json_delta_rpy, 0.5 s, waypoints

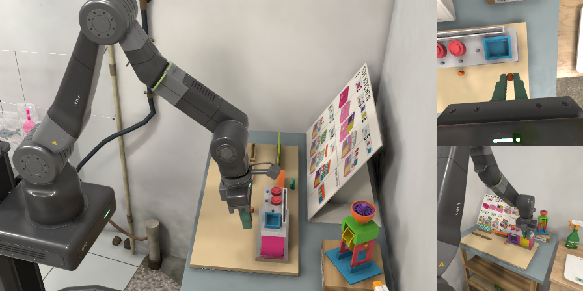R 558 4 120, 20 3 -98, 19 -98 1, 13. Base. Camera 803 -1018 1090, -24 78 -58, 95 30 0

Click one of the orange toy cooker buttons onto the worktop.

{"arm": {"position": {"x": 11.0, "y": 114.8, "z": 55.1}, "rotation": {"roll": 0.1, "pitch": 0.1, "yaw": 0.0}, "grip": 0.00}}
